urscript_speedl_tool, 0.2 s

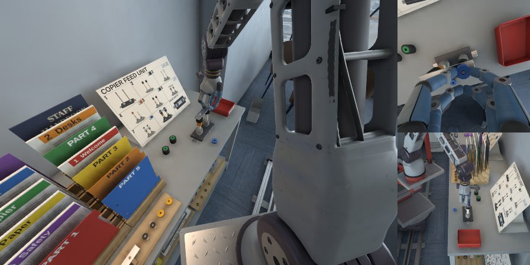R 53 423 561, 0 100 1, 73 -1 68, 20, tips 18 -18 146, 18 18 146, -18 4 142, -18 -7 142. Head -9 47. Camera 574, 0 73 68, 100 0 0

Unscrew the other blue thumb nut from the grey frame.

speedl(in_tool([0.007, 0.038, -0.003, 0.02, 0.00, -2.21]), a=5)
rq_move(245)
set_thumb([0.000, -0.016, 0.009])
set_index([0.000, 0.023, 0.016])
set_middle([0.000, 0.021, 0.014])
set_ring([0.000, -0.019, 0.011])
set_head([0.00, 0.00])
